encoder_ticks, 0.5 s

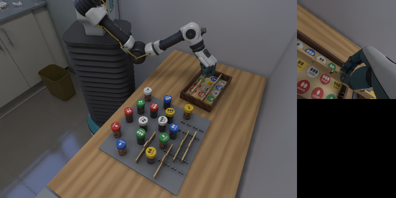R joints 40 2 86 -16 -91 24, 605 -294 155, 1 0 -100, 87 -50 1, 0, tips 15 39 124, 23 55 126, 6 55 125, -10 42 56, -22 41 51. Torso joints 343. Base. Camera 406 -1070 757, -8 69 -72, 99 11 0
2504,2069,3030,1868,1018,2323,0,15,39,124,23,55,126,6,55,125,-10,42,56,-22,41,51,343,0,0,2048

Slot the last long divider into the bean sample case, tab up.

2498,1973,2954,1765,1087,2371,0,16,51,121,22,48,123,5,49,122,-11,42,56,-21,41,51,343,0,0,2048
